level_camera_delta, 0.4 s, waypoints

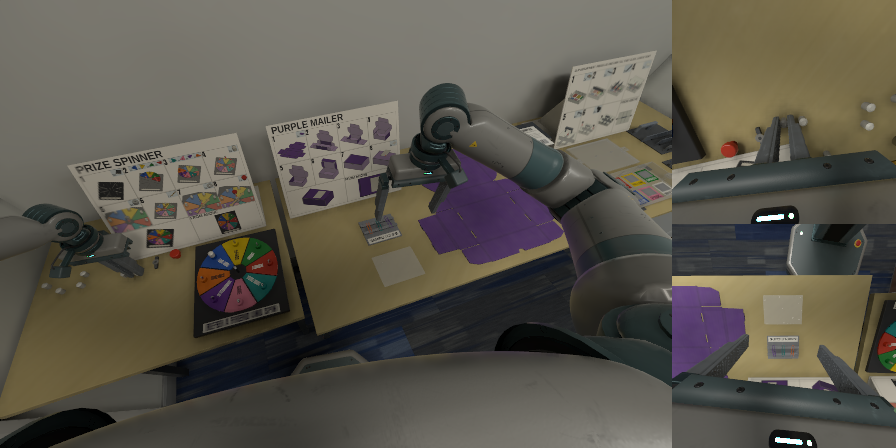R 172 500 371, 0 100 0, -99 0 -17, 128. L -592 703 298, 0 100 0, -98 0 -21, 14. Base. Camera 1519, 0 83 55, 100 0 0

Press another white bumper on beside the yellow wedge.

R500500500 L506454502500500500486 B500500500
